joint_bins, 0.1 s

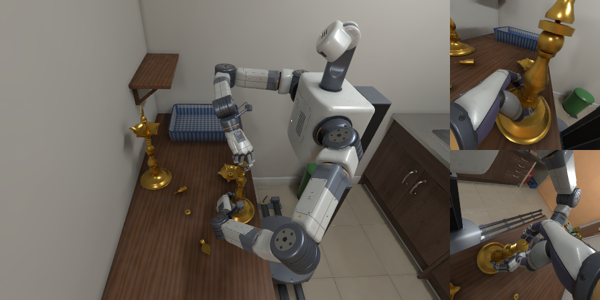R joints 90 14 -86 105 112 -64 -38, 354 106 1097, 0 -1 -100, -56 83 -1, 40, tips 15 20 124, 24 76 125, 6 75 125, -10 40 66, -21 40 59. L joints 59 51 -104 92 -28 44 123, 354 110 851, -63 -44 -64, -50 86 -11, 40, tips 14 -19 124, 23 -77 125, 7 -71 125, -10 -43 56, -22 -42 51. Torso joints 769. Base. Camera 476 770 1721, -6 -76 -64, -100 5 4

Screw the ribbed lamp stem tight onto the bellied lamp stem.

126 116 131 112 137 103 91 106 128 128 128 128 128 128 128 128 128 128 128 128 128 128 128 128 128 128 128 128 128 128 67 128 128 128 128 128 128 128 128 128 128 128 128 128 128 128 128 128 128 128
